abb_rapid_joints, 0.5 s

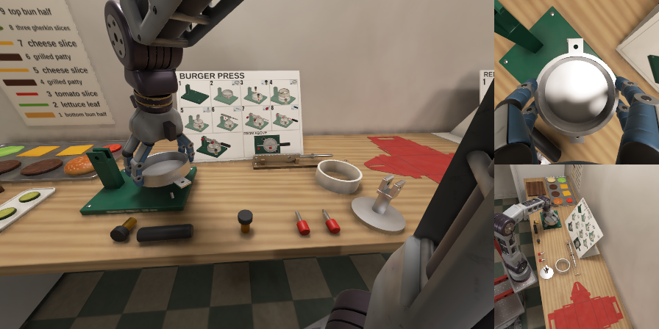R joints -28 -2 110 0 53 87, 739 222 80, 28 15 -95, 51 -86 1, 111, tips 19 -64 148, 18 63 148, -18 63 148, -18 -64 148. Torso joints 176. Base. Head -21 31. Camera 333 158 291, 80 -31 -51, -36 -93 0
MoveAbsJ [-27.8,-1.6,110.3,0.1,53.1,87.2], vmax, fine, tool0;
g_MoveTo 110.9;
Set_thumb [18.9,-63.9,148.1];
Set_index [18.4,63.0,147.7];
Set_middle [-18.4,63.0,147.7];
Set_ring [-18.4,-63.7,147.6];
Set_torso [176.0];
Set_base [0.0,0.0,0.0];
Set_head [-20.8,31.0];

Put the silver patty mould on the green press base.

MoveAbsJ [-30.3,0.7,109.5,-0.6,50.1,92.1], vmax, fine, tool0;
g_MoveTo 96.4;
Set_thumb [18.6,-35.2,149.9];
Set_index [18.4,19.0,147.3];
Set_middle [-18.4,19.0,147.3];
Set_ring [-18.4,-18.5,147.2];
